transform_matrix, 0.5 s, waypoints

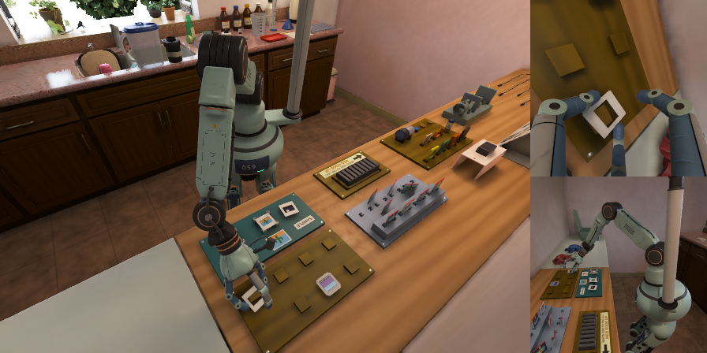R 635 -80 28, 55 34 -77, 78 -54 32, 60, tips 0 -38 146, 33 19 147, -33 19 147. Base. Camera 904 -124 694, -72 15 -68, 20 98 1
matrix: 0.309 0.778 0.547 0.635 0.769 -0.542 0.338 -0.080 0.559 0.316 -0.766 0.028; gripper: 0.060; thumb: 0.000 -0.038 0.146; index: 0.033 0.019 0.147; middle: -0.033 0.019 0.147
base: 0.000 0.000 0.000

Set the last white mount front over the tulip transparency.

matrix: 0.309 0.778 0.547 0.632 0.769 -0.543 0.338 -0.081 0.559 0.316 -0.766 0.040; gripper: 0.054; thumb: 0.000 -0.035 0.147; index: 0.030 0.017 0.146; middle: -0.030 0.016 0.147
